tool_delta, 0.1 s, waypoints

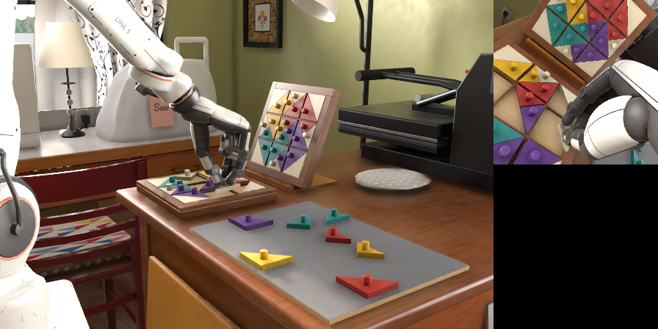R -54 303 1093, 8 100 4, 81 -9 58, 1, tips 22 56 176, 34 78 178, 9 78 178, -14 60 79, -31 60 72. Camera 371, 0 24 97, 100 0 0

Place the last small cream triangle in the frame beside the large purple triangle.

R502499505498500500499t501509497i499496499m500497499r500500500l501500500
